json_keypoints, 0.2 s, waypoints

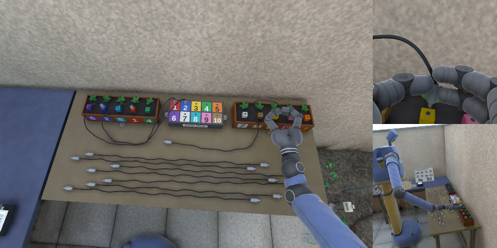R 841 -668 157, 100 -4 -8, -3 -99 13, 0, tips 0 -13 158, 15 6 158, -15 13 161. Base. Camera 423 -279 927, 40 2 -91, 2 -100 -1
{"arm": {"points": [721.6, -662.5, 166.1, 841.5, -657.9, 155.2, 840.8, -677.8, 157.8], "thumb": [0.0, -12.7, 158.0], "index": [15.2, 6.2, 158.3], "middle": [-15.2, 13.1, 161.0]}, "base": [0.0, 0.0, 0.000]}

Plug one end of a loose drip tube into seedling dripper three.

{"arm": {"points": [722.2, -662.1, 160.0, 841.8, -657.6, 146.9, 841.2, -677.4, 149.6], "thumb": [0.0, 0.7, 149.7], "index": [15.2, -1.5, 153.5], "middle": [-15.2, -2.8, 152.8]}, "base": [-0.1, 0.0, 0.000]}
